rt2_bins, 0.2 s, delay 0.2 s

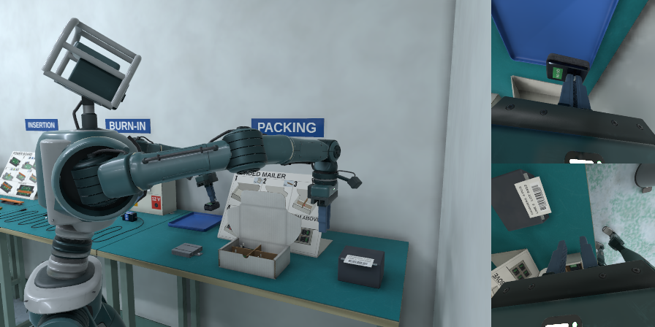R 612 -230 190, 0 0 -100, -75 -66 0, 24. L 517 532 107, 22 -24 -95, 77 64 2, 3. Base. Camera 67 -1016 493, 37 92 -14, 93 -37 -1

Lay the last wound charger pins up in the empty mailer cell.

0 128 128 128 128 128 128 198 117 101 134 141 123 72 255 128 128 128
